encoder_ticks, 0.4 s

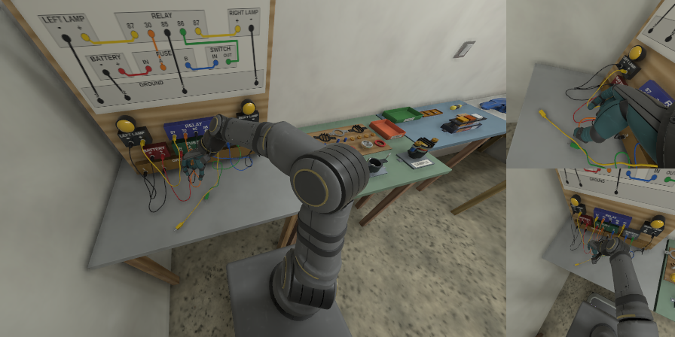R joints 25 13 47 102 30 48 -43, 432 238 214, -23 18 -96, 62 79 0, 25, tips 13 13 104, 13 66 105, 6 36 62. Torso joints 518. Base. Head -15 48. Camera 16 139 669, 65 -17 -74, -26 -97 0
2329,2199,2586,3207,2389,2592,1561,25,13,13,104,13,66,105,6,36,62,518,0,0,2048,1878,2595

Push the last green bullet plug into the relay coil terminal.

2295,2317,2648,3354,2570,2353,1559,25,13,13,104,13,66,105,6,36,62,518,0,0,2048,1879,2595
